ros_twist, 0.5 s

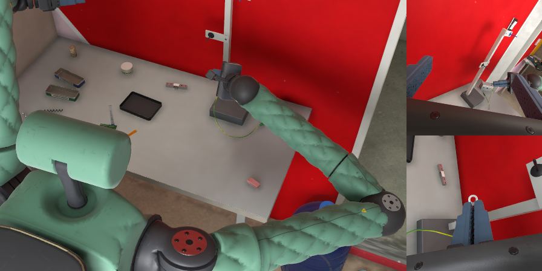R 774 -35 234, 61 67 -43, 56 3 83, 3. L 709 392 469, 64 -77 -7, -74 -64 20, 110. Camera -444 -505 1423, 61 26 -75, 39 -92 0

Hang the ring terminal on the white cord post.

right_twist: {linear: {x: 0.020, y: -0.016, z: 0.113}, angular: {x: 0.06, y: -0.63, z: 0.00}}
right_gripper: {position: 0.000}
left_twist: {linear: {x: 0.000, y: 0.000, z: 0.000}, angular: {x: 0.00, y: 0.00, z: 0.00}}
left_gripper: {position: 0.110}
